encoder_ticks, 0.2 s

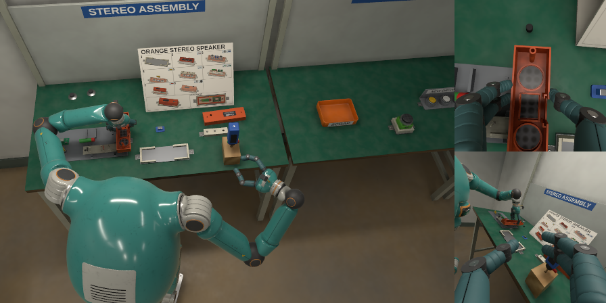R joints 14 41 75 122 137 -93 31, 291 -374 245, 48 87 -7, 80 -41 43, 35, tips 0 -26 145, 12 25 146, -12 25 146. L joints 88 58 -43 125 -116 111 3, 498 169 65, 34 11 -93, 31 -95 0, 52, tips 0 35 145, 12 -34 146, -12 -34 146. Torso joints 347. Base. Camera -468 -360 1591, 51 3 -86, 14 -99 5
2211,2510,2905,3438,3608,987,2400,35,0,-26,145,12,25,146,-12,25,146,3053,2709,1554,3470,733,3308,2083,52,0,35,145,12,-34,146,-12,-34,146,347,0,0,2048

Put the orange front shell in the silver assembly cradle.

2211,2511,2906,3438,3609,987,2400,35,0,-26,146,12,26,147,-12,26,147,3111,2669,1494,3456,751,3344,2235,37,0,12,139,12,-16,142,-12,-16,142,346,0,0,2048
